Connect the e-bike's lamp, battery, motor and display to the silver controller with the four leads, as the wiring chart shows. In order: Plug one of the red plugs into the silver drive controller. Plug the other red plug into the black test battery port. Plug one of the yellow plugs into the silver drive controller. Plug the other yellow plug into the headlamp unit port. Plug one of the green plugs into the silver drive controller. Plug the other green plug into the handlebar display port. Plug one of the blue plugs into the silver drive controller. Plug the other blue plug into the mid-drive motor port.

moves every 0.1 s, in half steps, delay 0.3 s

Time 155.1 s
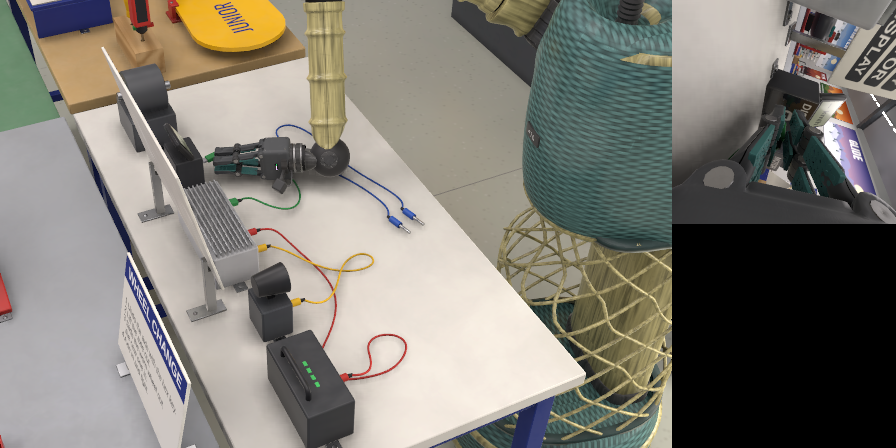C542 R446820653400507502493400497010e506710711

R493498495
R493500497
R493500497
R493500495
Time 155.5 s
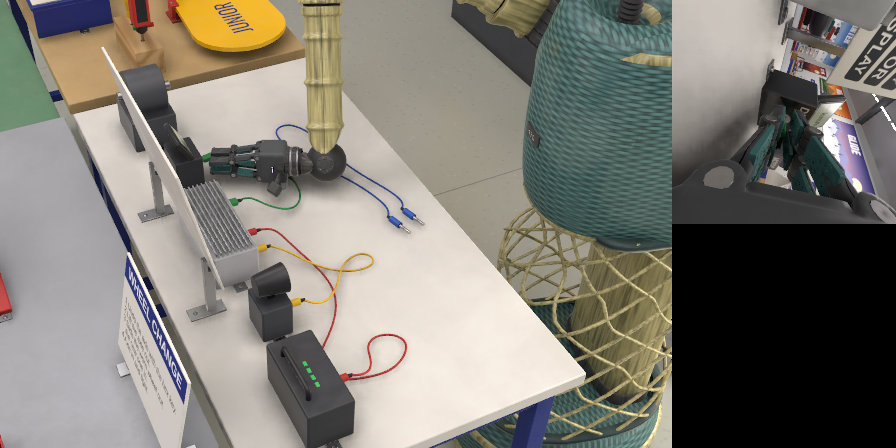C542 R444820651400505504495400498010e505712709

R491500494
R489500494
R487500495
R484500493
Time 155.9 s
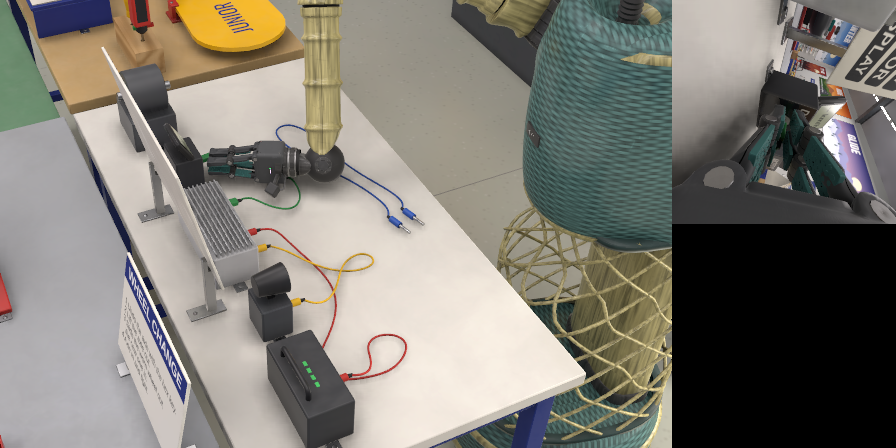C542 R443820651400505505495400498010e505712708

R482500492
R480498492
R484498493
hold
